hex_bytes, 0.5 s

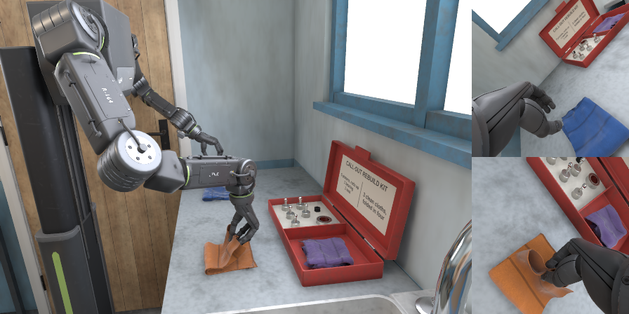R -26 458 756, -54 82 -16, 79 57 23, 0, tips 13 31 105, 18 42 106, 3 40 106, -11 38 103, -23 39 92. L -109 362 1209, 14 99 -1, -99 14 8, 23, tips 13 -22 104, 17 -57 105, 3 -57 105, -11 -57 102, -23 -58 92. Base. Camera 514, -1 28 96, 100 5 0

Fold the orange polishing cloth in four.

7EF9058638B47E87BFFFF800800800800800800800800800800800800800800800800800800800800800B84800800800800800800800800800800800800800800800800800800
